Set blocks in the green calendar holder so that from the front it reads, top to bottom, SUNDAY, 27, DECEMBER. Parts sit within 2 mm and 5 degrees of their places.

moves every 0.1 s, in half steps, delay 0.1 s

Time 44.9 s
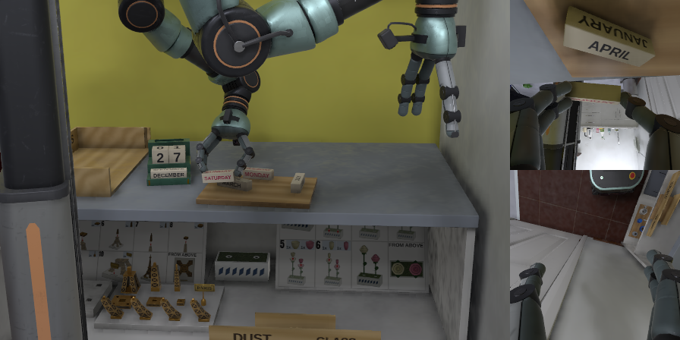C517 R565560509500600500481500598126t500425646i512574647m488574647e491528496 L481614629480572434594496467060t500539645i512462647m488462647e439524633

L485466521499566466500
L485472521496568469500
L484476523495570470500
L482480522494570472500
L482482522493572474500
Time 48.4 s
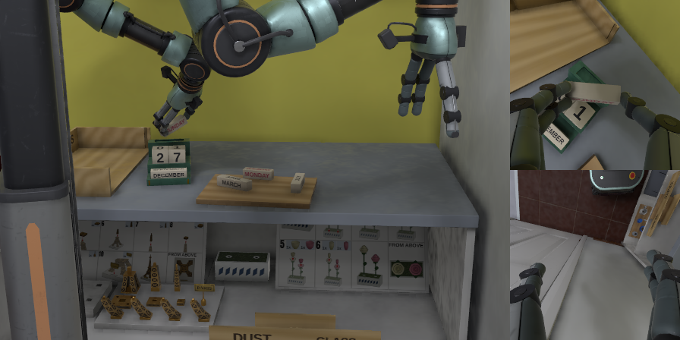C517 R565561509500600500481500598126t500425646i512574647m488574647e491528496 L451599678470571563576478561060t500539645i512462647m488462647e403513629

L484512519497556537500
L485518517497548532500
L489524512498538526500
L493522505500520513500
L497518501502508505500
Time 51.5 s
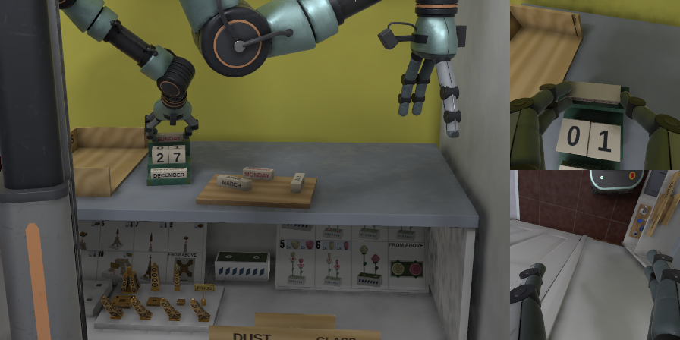C517 R565560509500600500481500598126t500425646i512574647m488574647e491528496 L447608685484572568598508516061t500540646i512462647m488462647e401512629

Lt500504500i500495500m500495500
Lt500507500i500493500m500491500
Lm500494500
hold
hold
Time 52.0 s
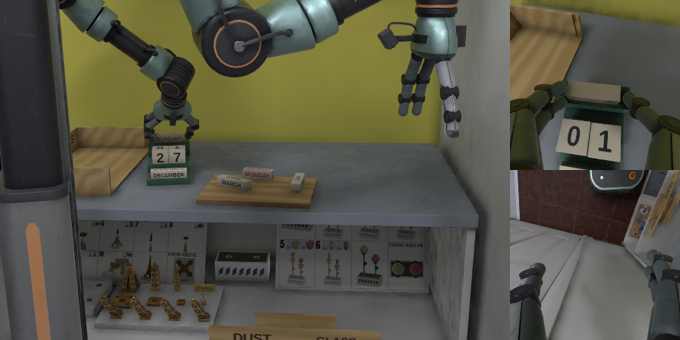C517 R565560509500600500481500598126t500425646i512574647m488574647e491528496 L447608685484572568598508516075t500547646i512454647m488454647e400512629

L499496497t500501500
L499488497
L497476496
L498456490502500501500
L500444478508502502500
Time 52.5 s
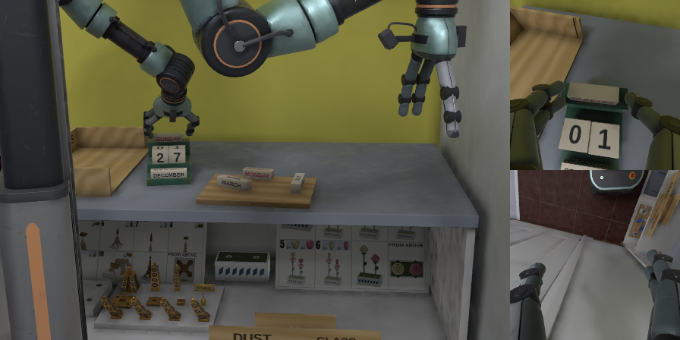C517 R565561509500600500481500598126t500425646i512574647m488574647e492528496 L447605684484572568598508516078t500548646i512453647m488453647e399511630

L502464452516502504500
L503492428523502503500
L506500413530500502500
L507496414530500502500
L505490424529500501500
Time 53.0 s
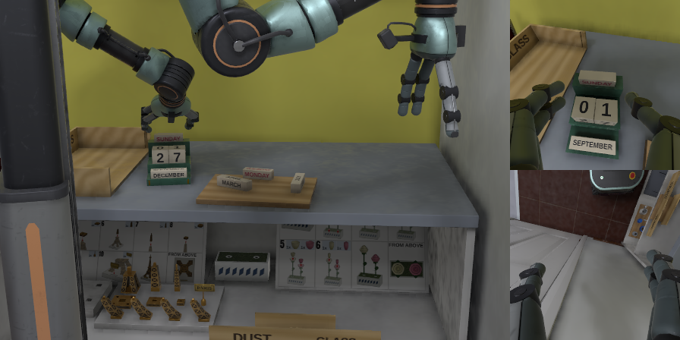C517 R565560509500600500481500598126t500425646i512574647m488574647e491528496 L448599669483558580598507516078t500548646i512453647m488453647e396515614

L505484437524500501500
L503486459518498500500
L501490476512498499500
L498494490
L497498496
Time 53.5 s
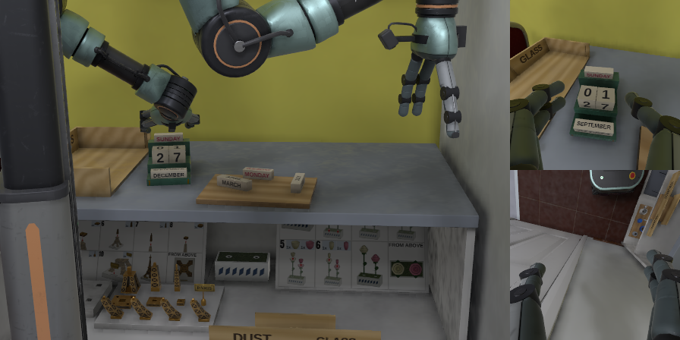C517 R565561509500600500481500598126t500425646i512574647m488574647e492528496 L449596657482544588598505518078t500548646i512453647m488453647e399521594

hold
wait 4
L497500501
hold
hold
hold
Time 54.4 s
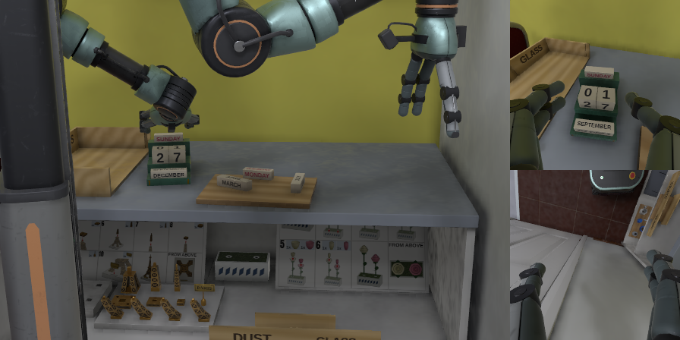C517 R565561509500600500481500598126t500425646i512574647m488574647e492528496 L449596657482544588598505518078t500548646i512453647m488453647e399521593

hold
hold
hold
hold
hold
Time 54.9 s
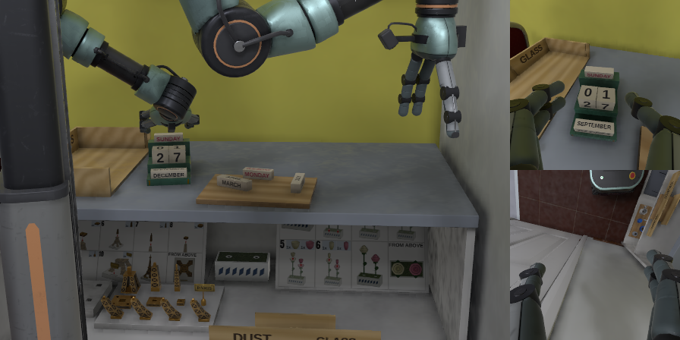C517 R565561509500600500481500598126t500425646i512574647m488574647e492528496 L449596657482544588598505518078t500548646i512453647m488453647e399521593

hold
hold
hold
hold
hold
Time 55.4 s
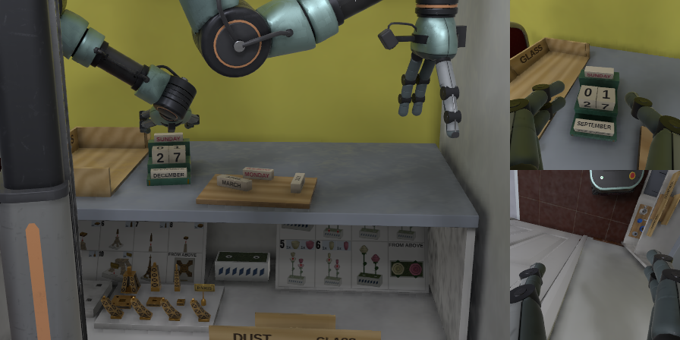C517 R565561509500600500481500598126t500425646i512574647m488574647e492528496 L449596657482544588598505518078t500548646i512453647m488453647e399521593

done
